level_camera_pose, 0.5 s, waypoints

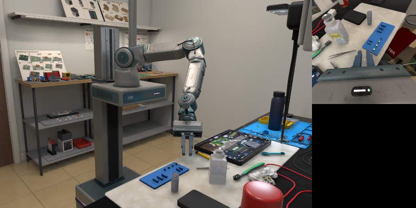R 120 360 799, -8 62 -78, -99 3 12, 13. Base. Camera 409, 1 23 97, 100 -2 0
R530590450492562422401503512013 B500500500

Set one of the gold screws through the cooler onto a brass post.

R530591449492594466405504532013
